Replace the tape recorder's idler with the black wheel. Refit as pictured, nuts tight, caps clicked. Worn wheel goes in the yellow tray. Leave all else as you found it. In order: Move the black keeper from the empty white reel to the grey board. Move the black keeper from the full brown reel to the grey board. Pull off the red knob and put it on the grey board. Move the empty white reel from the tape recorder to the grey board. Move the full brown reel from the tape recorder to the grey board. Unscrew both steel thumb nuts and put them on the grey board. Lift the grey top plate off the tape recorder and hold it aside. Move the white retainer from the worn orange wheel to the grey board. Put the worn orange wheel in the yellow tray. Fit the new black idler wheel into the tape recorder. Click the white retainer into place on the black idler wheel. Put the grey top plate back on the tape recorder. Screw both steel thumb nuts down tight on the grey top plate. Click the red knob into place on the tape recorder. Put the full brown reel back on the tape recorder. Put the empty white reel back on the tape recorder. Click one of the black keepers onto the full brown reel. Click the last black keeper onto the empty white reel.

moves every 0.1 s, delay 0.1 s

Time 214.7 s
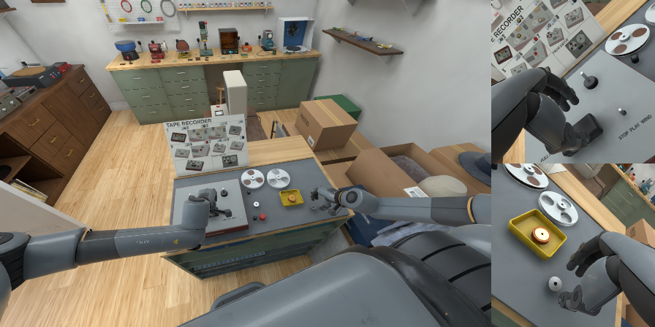C548 R580674344500600500469500595036t517521623i526573625m506573625r487540567e619559275 L467657331499600503507503400044t517484623i526423624m506423625r485422621e393581266 E481549

L538498514499517500500e520497522
L537501514499517500500e522498521
L536505514500517500500e523499519
L537508514500517499500e526500519
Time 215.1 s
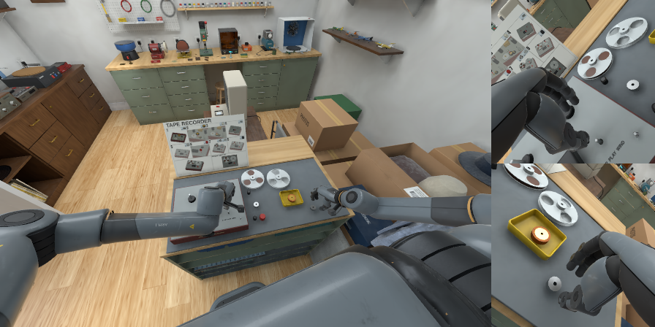C548 R580674344500600500469500595036t517521623i526573625m506573625r487540567e619558275 L483657337499600502481502402044t517484623i526423624m506423625r485422621e402579275 E481549

L537512514499517499500
L537516514499517500500
L535523513500516500500
L531530512500514500500
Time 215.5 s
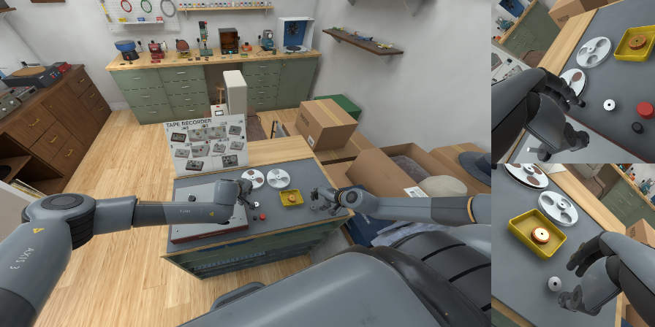C548 R580674344500600500469500595036t517521623i526573625m506573625r487540567e619558275 L500663344500600500456500410044t517484623i526423624m506423625r485422621e417581283 E481549

L522531508500510500500
L511527504500505499500e520513499
L503518501e510509498
hold
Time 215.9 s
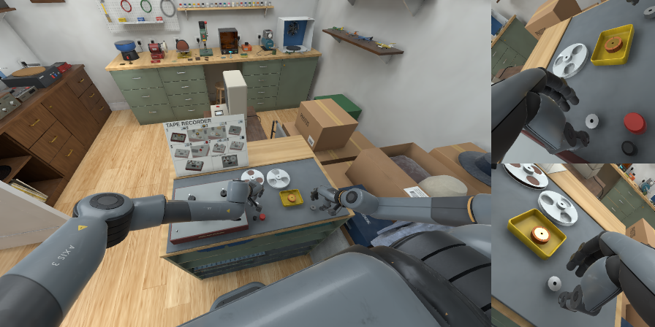C548 R580674344499600500469500595036t517521623i526573625m506573625r487540567e619558274 L507675347500600499445499416044t517484623i526423624m506423625r485422621e426586284 E481549

L499501499501500500500
hold
L500500500500500500500
hold
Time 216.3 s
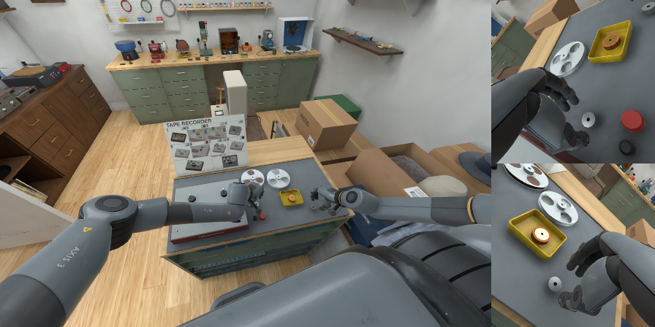C548 R580674344499600500469500595036t517521623i526573625m506573625r487540567e619558275 L508676347500600500445500416044t517484623i526423624m506423625r485422621e426586284 E481549

Lt500499500i500501500m500501500r500501500
R497505499 L502504498r500505500
R493512498 L505510496t501484497i499509499m500505499
R493515498 L505513496t500497500i500503500m500503500r500503500
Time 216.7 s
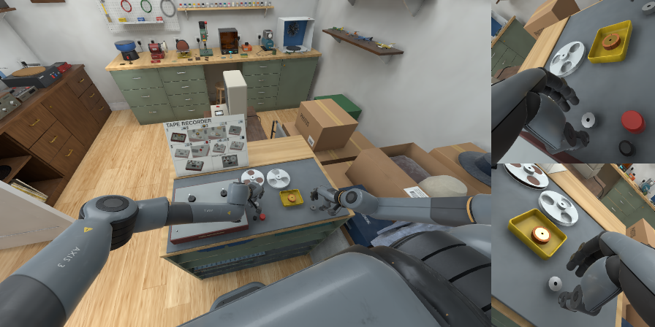C548 R579676343499600500469500595036t517521623i526573625m506573625r487540567e619560275 L509677347500600500445500416042t517483623i526424624m506424625r485425621e428588283 E481549

R496516499 L502514498t500488498i500506499m500504499r500501500
R498515499 L501512499t499505501i500498500m500500501
R499513499 L500511500i500499501
R499508499 L500507500t500506501i500498501
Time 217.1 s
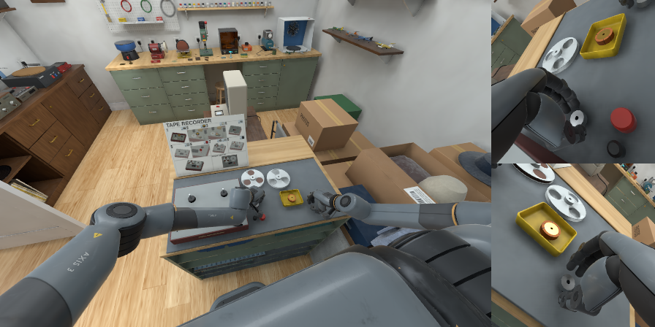C548 R577683343499600500469500595036t517521623i526573625m506573625r487540567e618567275 L509683346500600500445500416030t517475623i526429624m506428624r485427621e431592281 E481549

hold
R500500500
hold
Rt500501500i500498500m500499500 Lt500499500i500501500m500502499r500501500
Rt500505500i499495500m500495500 Lt500495501i500505500m500506500r500505500
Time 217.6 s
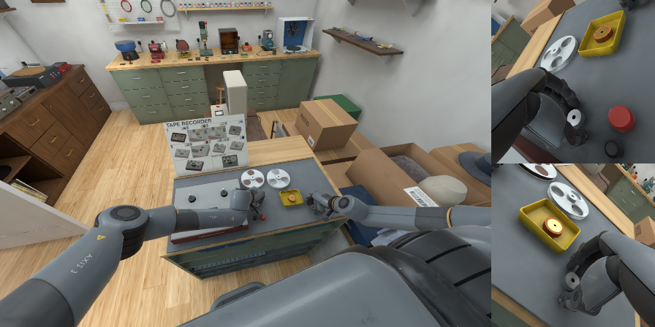C548 R577684343499600500469500595035t517521623i526572625m506573625r487540567e618568275 L510684346500600500445500416035t517479623i526428625m506427625r485427621e431592281 E481549

hold
Rt500505500i499494500m500495500 Lt500495500i500505500m500505500r500505500
Rt500504500i499494500m500495500 L499501500t500493500i500505500m500505500r500505500
Rt500503500i499494500m500495500 Lt500493499i500505500m500505500r500505500
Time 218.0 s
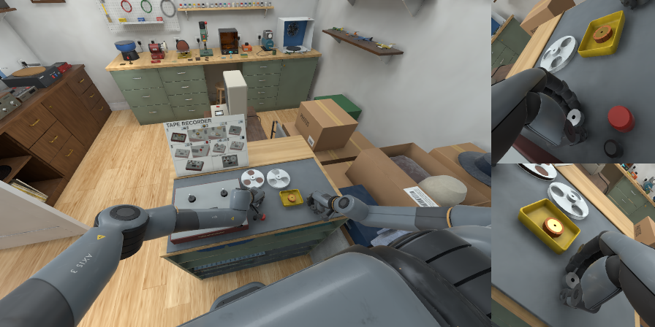C548 R577684343499600500469500595024t517526623i525566625m506566625r487540567e618568275 L510684346500600500445500416026t517476624i525433625m506434625r486433621e431592281 E481549

Rt500503500i499494500m500495500 Li499505500m500505500r500505500
Rt500499500i500499500m500495500 Lt500492499i499506500m500506500r500505500
Rm500497500 Lt500498500i500501500m500503500r500505500
Rt501507498i500495498m500498498r500500499 Lt501492498i500504499m500502499r500505500
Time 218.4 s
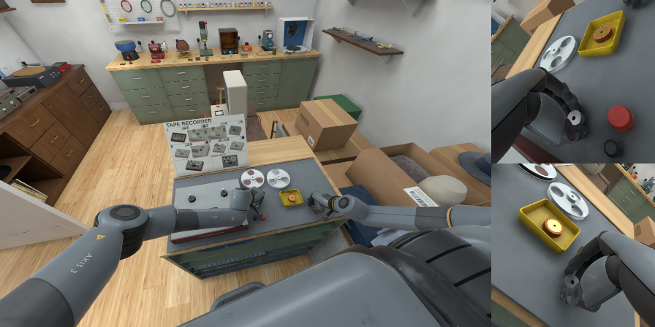C548 R577684343499600500469500595021t517525624i525563625m506562625r487540567e618568275 L510684346500600500445500416019t516474624i525438625m506439625r486439621e431592281 E481549

Rt501515496i499491497m500496497r500500497 Lt502484495i499507497m500503498
Rt501514497i499492498m500496498 Lt503476492i499512496m500505497
Rt501515496i499492497m500495498r500500497 Lr500501500
R500493500i499491497r500500497 L499495500i499513496m500507497r500502500
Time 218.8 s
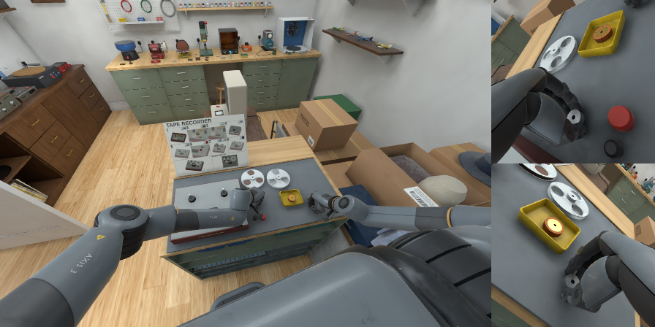C548 R577684343499600500469500595018t516528623i525562625m506562624r487540564e618568275 L510684346500600500445500416017t516471623i525437625m506438625r487443621e431592281 E481549

R500484500t502515496m500494498r500500497 L499488500t503480494
R493477500500492500500r500500497 L499481500t502484496i499512496m500506498
R484473498500482500500r500500497 L498475499500499500500t502486497i499510497e488483507
R478473494500474500500t502518495i499489497m500493497 L493470497500497500500e483480506
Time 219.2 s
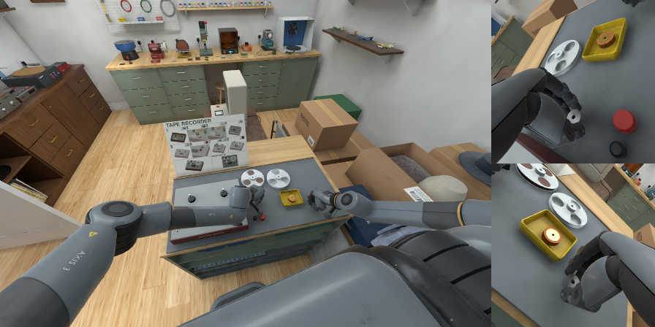C548 R574675342500600500457500590017t516528623i525562625m506562624r487540561e619563272 L509676345500600500446500416017t516471623i525437625m506438625r487444621e427588283 E481549

R471476493500464500500t502520494m500492496r500501497 L485466493500493500500e474481502
R466480492500456500500i499488496 L476465489500490500500t503483495i499511496
R461485492500453500500r500501498 L469470487499487500500t503481494i499512496m500507497
R459488493500452500500m500492497r500501499 L463477486499484500500t503479493i499513495
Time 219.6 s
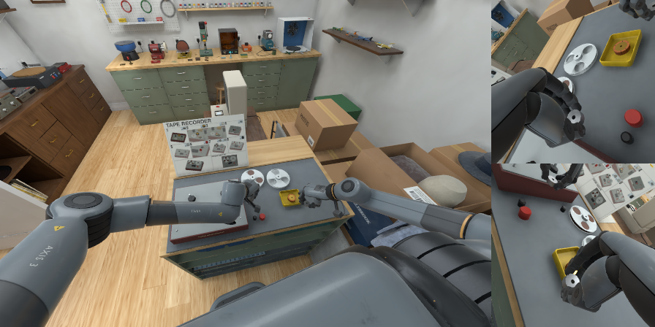C548 R560666339500600500413500549017t516529623i525562625m506561624r487541558e618573265 L499662341500600500459500409017t516471624i525437625m506438625r487444621e413581282 E481549

R459491493499452500500 L460484484500483500500e467495483
R460492493499452501500 L459489482500482500500e469496481
R460493492499452501500 L458492481499482501500
R460494492500452500500 L457495480499482501500
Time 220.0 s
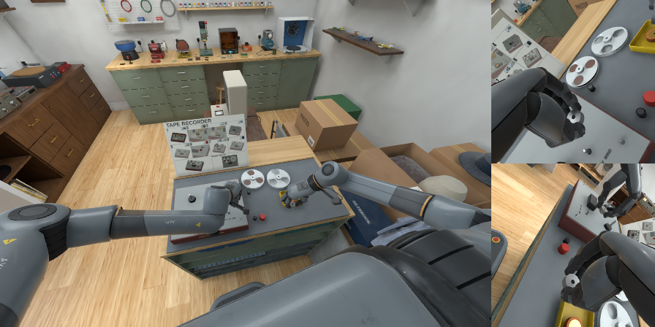C548 R543663335500600500402500478017t516529623i525562625m506561624r487542557e612581280 L481656333500600501484501401016t516471623i525437625m506438625r487444621e399579272 E481549

R460495492500452500500 L457498481499481500500
R459496492499452500500 L457501481500481500500e477499475
R459497492499452500500 L457502481500481501500e479497476
R459498492500452500500 L457504481499481501500e480499474
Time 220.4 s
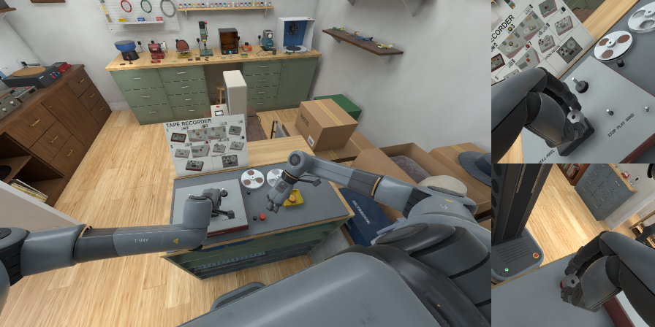C548 R526662331500600500442500419017t516529623i525562625m506561624r487542557e598589298 L463656325500600501513501401016t516471623i525437625m506438625r487444621e388579260 E481549

R460499492500452499500 L457506481499482500500e482500473
R460499492500452499500 L457506481500482500500e484498473
R459500492500453500500 L458507481500481501500t503482494i499513496e486498474
R460501492500453500500 L459509481500482501500t503485496i499511497m500506498e488498476
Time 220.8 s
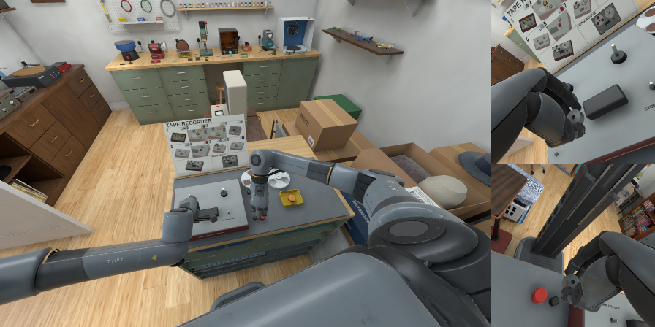C548 R509662327500600500511500401017t516529623i525562625m506561624r487542557e575594313 L444658316500600501540501409016t516471623i525437625m506438625r487444621e381579248 E481549

R461502491500453500500e443491528 L461511482500483500500t503483495i499512496m500506497e489498477
R465503492501458500500e447483525 L466511485500485500500t502486497i499511497m500506498e492498480
R473505495501468499500e457484517 L475511489499489501500
R483506496500479499500t504520494r500501499e471491509 L485509493499494501500t502486496m500505498
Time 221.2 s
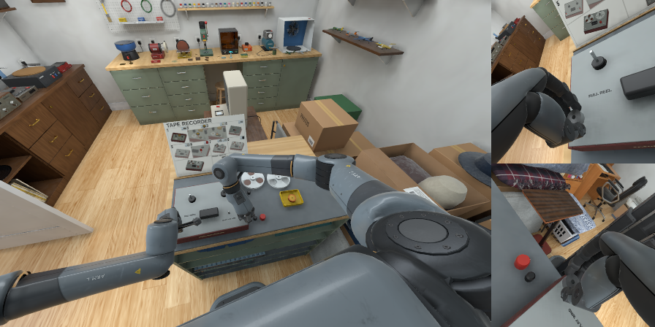C548 R494663324501600500567500425017t516529623i525562625m506561624r487542557e553589323 L430663310500600500560500420017t517472624i525437625m506439625r487444621e378578240 E481549

R493503499500490500500 L495504497500497500500t502485496i499510497
R499501500500498501500
hold
hold
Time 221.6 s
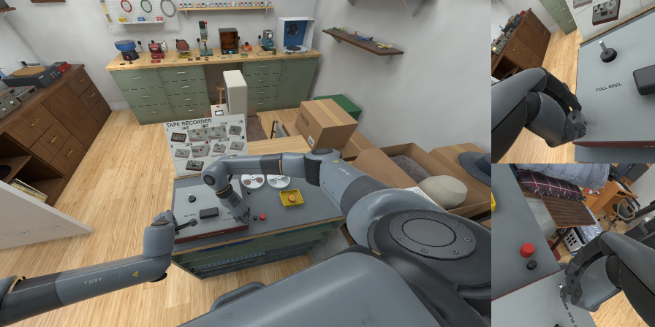C548 R492664323500600500573500432017t518529623i525562625m506561624r486543556e549588324 L428664309500600500562500421017t517472624i525437625m506439625r487444621e377578239 E481549

R501504499 L499504501
R502508499 L499509501
R502509499 L500509501
R501507500 L501507501
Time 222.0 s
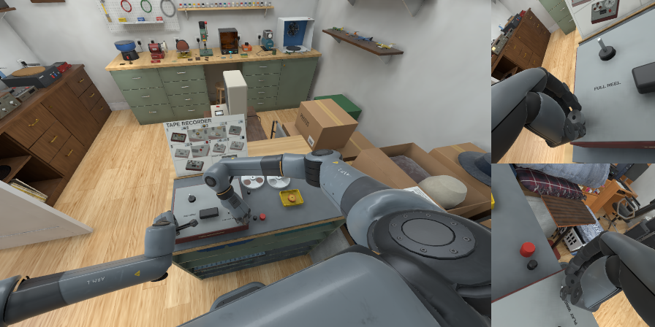C548 R493667323500600500573500431017t518529623i525562625m506561624r486543556e549589323 L428667309500600500562500421017t517472624i525437625m506439625r487444621e378580239 E481549

R501504500t501520493m500493497 L500504500
hold
Lt502483495i499511496
Lt502481494i499512496m500506498
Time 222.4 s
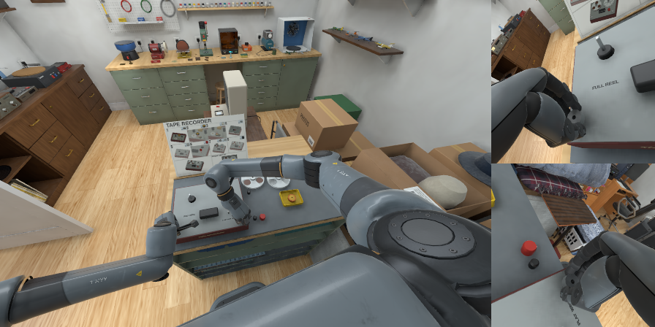C548 R492668323500600500573500431017t517529623i525562625m506561624r486543556e549589323 L428667309500600500562500421017t517472624i525438625m506439624r487444621e378580239 E481549

L500501499t503479493i499513495
L500498499
R500500500 L500495499
L499495500t502483495i499512496
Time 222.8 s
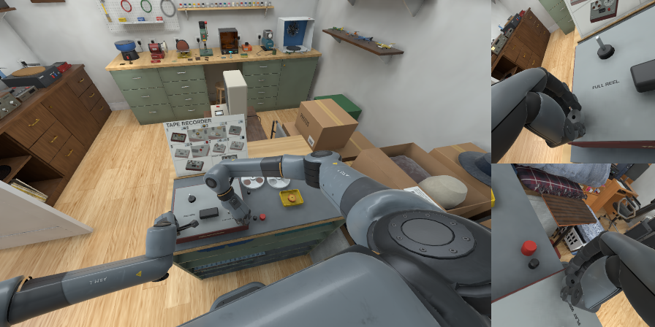C548 R493668323500600500573500431016t517529623i525562625m506561624r486543556e549589323 L428667309500600500562500421016t517471624i525437625m506438625r487444621e378580239 E481549

L498498499t502486496i499510497m500505498
L499501499
L500503499
L500503500
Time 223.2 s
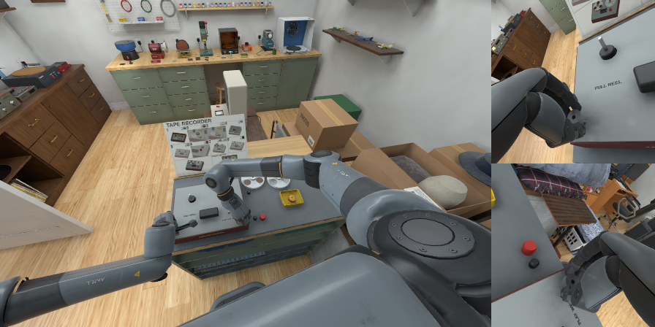C548 R492668323500600500573500431016t517529623i525561625m506561624r486543556e549589323 L427667309500600500562500421017t516471624i525437625m506438625r487444621e378580238 E481549

L500503500
L501502500
hold
hold
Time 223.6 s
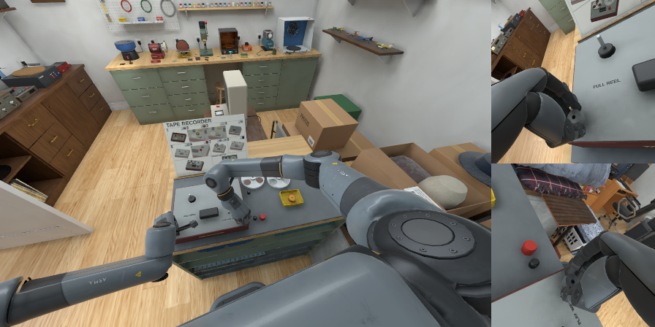C548 R492668323500600500573500431016t517529623i525561625m506561624r486543556e549589323 L427668309500600500562500421017t517471624i525437625m506438625r487444621e378580239 E481549

hold
Re498494503
Re495483509
Re492476512
Re489474512
